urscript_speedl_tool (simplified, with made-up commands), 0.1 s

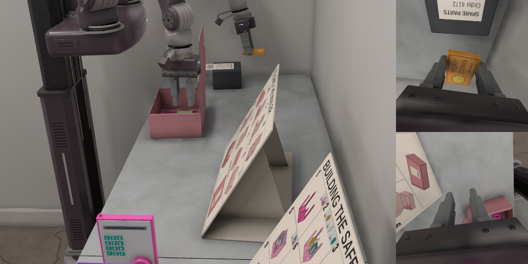R -65 485 1257, 0 100 -1, -97 0 24, 30. L 168 527 1885, 21 98 -4, 19 0 98, 55. Base. Camera 666, -2 42 91, 100 5 0

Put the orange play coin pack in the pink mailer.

right: speedl(in_tool([-0.001, 0.005, -0.002, 0.00, 0.00, 0.00]), a=5)
right: rq_move(173)
left: speedl(in_tool([0.002, 0.001, -0.004, 0.00, 0.00, 0.00]), a=5)
left: rq_move(133)
set_base([-0.137, -0.070, -0.01])
